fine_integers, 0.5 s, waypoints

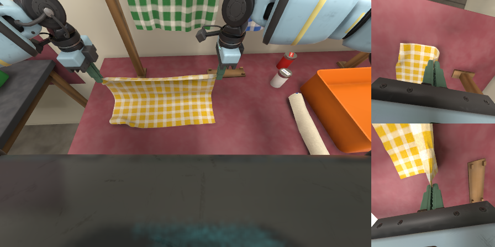R 557 -127 940, 0 0 -100, 100 2 0, 2. L 542 325 940, 0 0 -100, 100 1 0, 2. Base. Head 0 63. Camera 183 0 1276, 45 0 -89, 0 -100 0
55662,-12704,94011,21958,22415,7,182,54198,32463,93995,22058,22308,-3,226,0,0,0,14,11008

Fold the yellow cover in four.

50518,-12758,92783,21992,22456,-62,5,48841,32448,92777,22061,22329,-41,0,0,-5,0,14,11003
